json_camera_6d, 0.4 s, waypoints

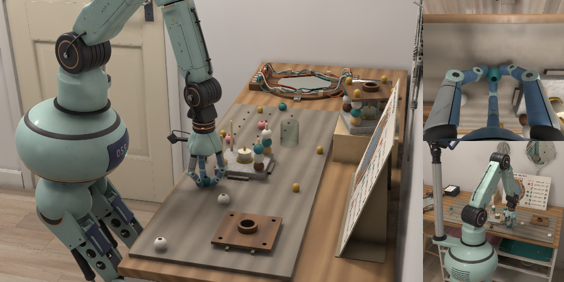R -16 106 1756, 3 91 42, 73 -31 62, 23, tips 0 -19 146, 17 10 146, -17 9 146. Base. Camera 1640, -3 -91 -42
{"arm": {"position": [-0.016, 0.106, 1.756], "rotation": [-0.688, -0.289, 0.666, 0.725, -0.307, 0.616], "gripper": 0.023, "thumb": [0.000, -0.019, 0.146], "index": [0.017, 0.010, 0.146], "middle": [-0.017, 0.009, 0.146]}, "base": [0.000, 0.000, 0.000]}

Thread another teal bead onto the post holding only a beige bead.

{"arm": {"position": [-0.016, 0.102, 1.754], "rotation": [-0.688, -0.289, 0.666, 0.725, -0.307, 0.616], "gripper": 0.008, "thumb": [0.000, -0.009, 0.141], "index": [0.002, 0.002, 0.138], "middle": [-0.002, 0.002, 0.138]}, "base": [0.000, 0.000, 0.000]}
